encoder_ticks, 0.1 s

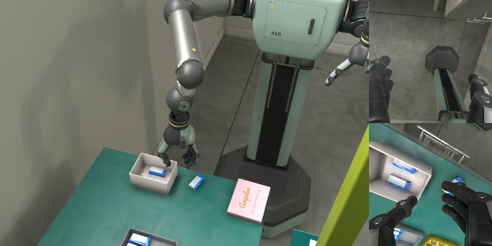R joints 107 22 -119 60 -74 22 7, 691 -245 98, 8 0 -100, -52 85 -5, 41, tips 0 -32 144, 23 27 146, 0 27 146, -23 27 146. L joints 156 41 -124 122 -77 46 -108, 408 219 300, 0 0 -100, 0 -100 0, 126, tips 0 76 145, 23 -74 147, 0 -74 147, -23 -74 147. Torso joints 740. Camera 1443 33 991, -70 -24 -67, -32 95 0
3267,2301,689,2734,1207,2295,2122,41,0,-32,144,23,27,146,0,27,146,-23,27,146,3818,2509,635,3441,1172,2574,822,126,0,76,145,23,-74,147,0,-74,147,-23,-74,147,740

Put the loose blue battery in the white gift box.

3263,2284,690,2725,1200,2305,2231,41,0,-31,145,23,29,147,0,29,147,-23,29,147,3818,2510,635,3441,1173,2573,822,126,0,76,145,23,-74,147,0,-74,147,-23,-74,147,741
